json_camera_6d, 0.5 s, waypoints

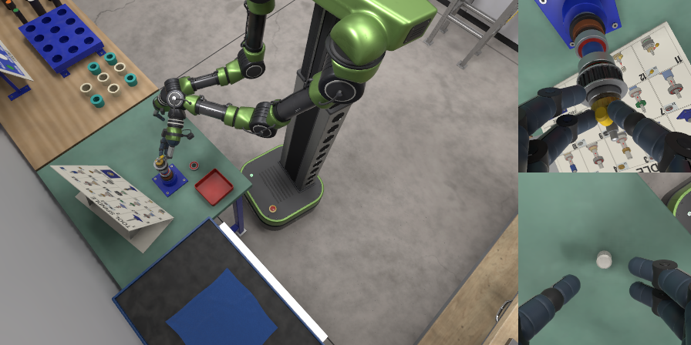R -437 -261 1588, -3 40 92, 100 -1 4, 40, tips 0 -29 145, 12 28 147, -12 28 146. L -380 -68 1323, -45 68 59, 33 73 -60, 12, tips 0 11 146, 12 -24 147, -12 -12 148. Base. Camera 2257, 3 -40 -92
{"right": {"position": [-0.437, -0.261, 1.588], "rotation": [-0.022, -0.917, 0.399, 0.999, -0.007, 0.039], "gripper": 0.040, "thumb": [0.000, -0.029, 0.145], "index": [0.012, 0.028, 0.147], "middle": [-0.012, 0.028, 0.146]}, "left": {"position": [-0.380, -0.068, 1.323], "rotation": [0.832, 0.071, 0.551, 0.332, 0.732, -0.595], "gripper": 0.012, "thumb": [0.000, 0.011, 0.146], "index": [0.012, -0.024, 0.147], "middle": [-0.012, -0.012, 0.148]}, "base": [0.000, 0.000, 0.000]}

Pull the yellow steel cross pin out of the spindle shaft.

{"right": {"position": [-0.436, -0.261, 1.588], "rotation": [-0.023, -0.915, 0.403, 0.999, -0.008, 0.040], "gripper": 0.040, "thumb": [0.000, -0.029, 0.145], "index": [0.012, 0.028, 0.146], "middle": [-0.012, 0.028, 0.147]}, "left": {"position": [-0.370, -0.075, 1.327], "rotation": [0.832, 0.070, 0.551, 0.332, 0.732, -0.595], "gripper": 0.000, "thumb": [0.000, 0.010, 0.145], "index": [0.012, -0.024, 0.147], "middle": [-0.012, -0.007, 0.146]}, "base": [0.000, 0.000, 0.000]}
